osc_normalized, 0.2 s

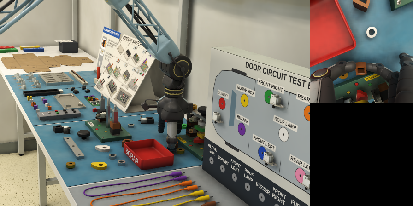R 771 -135 11, 4 7 -100, 54 84 8, 22, tips 0 -26 158, 30 110 168, 0 20 159, -30 111 168. Base. Camera -37 -1268 564, 52 80 -28, 84 -54 4

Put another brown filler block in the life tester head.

[-0.015, 0.041, 0.088, 0.000, 0.001, -0.042, 0.90, 0.000, 0.000, 0.000, 0.000, -0.027, 0.020, 0.000, -0.005, -0.007, 0.000, -0.024, 0.018, 0.000, 0.000, 0.000]
